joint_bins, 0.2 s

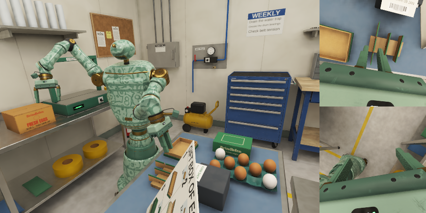R joints 7 145 -9 118 162 -49 172, 437 -364 258, 30 15 -94, 43 -90 -1, 110. L joints 66 -12 36 81 76 133 -19, 577 409 110, 8 32 -94, 96 -27 -1, 22. Torso joints 295. Base. Camera 1186 586 501, -90 -30 -31, -30 95 -6

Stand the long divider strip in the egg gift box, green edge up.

137 129 126 130 130 125 128 255 133 124 133 133 121 128 122 52 118 128 128 128
